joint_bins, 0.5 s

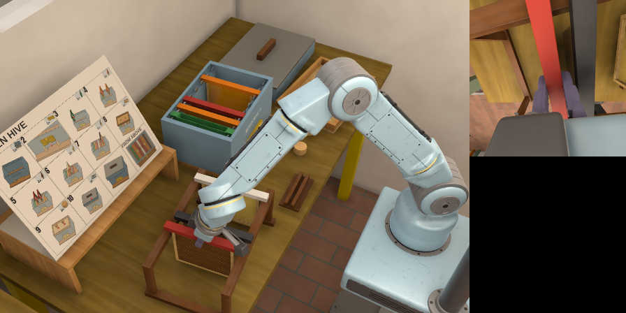R joints -32 36 16 101 -47 41 53, 496 363 139, 30 4 -95, 15 -99 1, 19. Torso joints 466. Camera 94 917 1125, 34 -61 -72, -87 -49 0

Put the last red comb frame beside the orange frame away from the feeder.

136 107 139 109 140 171 88 49 128
